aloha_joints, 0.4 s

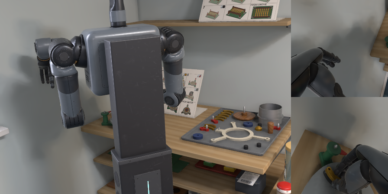R joints 13 14 -33 89 2 -58 29, 580 -91 874, 0 1 -100, 98 20 0, 9, tips 16 32 124, 24 57 125, 6 57 125, -14 43 56. L joints 8 -2 1 144 -3 -114 -1, 434 259 1146, 0 0 -100, -100 0 0, 96, tips 17 13 122, 29 -106 123, 6 -107 125, -18 -107 121. Torso joints 795. Base. Camera -1263 365 1530, 91 -31 -29, -35 -94 -7
[0.140, -0.040, 0.012, 2.508, -0.057, -1.995, -0.019, 1.00, 0.017, 0.013, 0.122, 0.029, -0.106, 0.123, 0.006, -0.107, 0.125, -0.018, -0.107, 0.121, 0.221, 0.239, -0.573, 1.560, 0.037, -1.015, 0.499, 0.09, 0.016, 0.032, 0.124, 0.024, 0.057, 0.125, 0.006, 0.057, 0.125, -0.014, 0.043, 0.056, 0.795, 0.000, 0.000, 0.000]

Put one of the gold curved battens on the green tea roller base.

[0.140, -0.040, 0.012, 2.508, -0.057, -1.995, -0.019, 1.00, 0.017, 0.013, 0.122, 0.029, -0.106, 0.123, 0.006, -0.107, 0.125, -0.018, -0.107, 0.121, 0.219, 0.247, -0.578, 1.551, 0.053, -0.992, 0.479, 0.00, 0.018, 0.045, 0.120, 0.023, 0.050, 0.122, 0.006, 0.052, 0.123, -0.013, 0.043, 0.056, 0.796, 0.000, 0.000, 0.000]
